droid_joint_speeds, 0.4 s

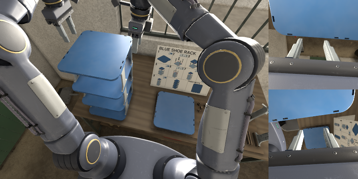R joints -39 49 9 44 -16 100 -41, 472 105 486, -4 7 -100, 100 -6 -4, 50. L joints 7 21 -6 57 -16 100 -106, 472 402 489, -4 -4 -100, -100 0 4, 52. Torso joints 574. Base. Camera 41 18 834, 53 12 -84, 22 -98 0

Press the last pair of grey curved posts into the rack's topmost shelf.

[0.26, -0.41, -0.19, 0.33, 0.06, -0.11, 0.49, 0.20, -0.49, 0.02, 0.14, 0.11, -0.01, 0.04, 0.71, 0.20, 0.000, 0.000, 0.000, 0.000]
